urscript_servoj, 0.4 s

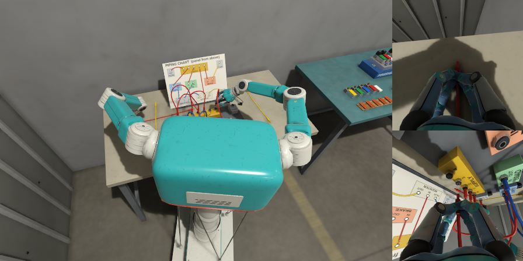R joints 78 32 -89 67 122 -37 -90, 569 -21 131, 13 64 -75, -55 68 48, 3, tips 0 -3 121, 6 0 123, 0 13 121, -12 0 121. L joints 67 56 -113 68 70 -74 -80, 431 585 16, -18 68 -71, 56 66 49, 1, tips 0 2 120, 6 0 122, 0 -12 120, -12 0 120. Torso joints 553. Base. Camera -406 44 1075, 61 4 -79, 8 -100 1
servoj([1.3587, 0.5603, -1.5455, 1.1680, 2.1248, -0.6453, -1.5774]) # right
rq_move(249) # right
set_thumb([0.000, -0.003, 0.121]) # right
set_index([0.006, 0.000, 0.123]) # right
set_middle([0.000, 0.013, 0.121]) # right
set_ring([-0.012, 0.000, 0.121]) # right
servoj([1.1758, 0.9780, -1.9700, 1.1884, 1.2160, -1.2983, -1.3925]) # left
rq_move(253) # left
set_thumb([0.000, 0.002, 0.120]) # left
set_index([0.006, 0.000, 0.122]) # left
set_middle([0.000, -0.012, 0.120]) # left
set_ring([-0.012, 0.000, 0.120]) # left
set_torso([0.553])
set_base([0.000, 0.000, 0.0000])

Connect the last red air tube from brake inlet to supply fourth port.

servoj([1.3259, 0.4265, -1.5580, 1.0503, 2.0740, -0.5882, -1.5346]) # right
rq_move(255) # right
set_thumb([0.000, 0.017, 0.106]) # right
set_index([-0.026, 0.000, 0.095]) # right
set_middle([0.000, -0.015, 0.101]) # right
set_ring([0.015, 0.000, 0.100]) # right
servoj([1.1743, 0.9782, -1.9692, 1.1866, 1.2178, -1.2940, -1.3951]) # left
rq_move(255) # left
set_thumb([0.000, -0.020, 0.102]) # left
set_index([-0.029, 0.000, 0.088]) # left
set_middle([0.000, 0.019, 0.094]) # left
set_ring([0.019, 0.000, 0.094]) # left
set_base([0.000, 0.000, -0.0003])
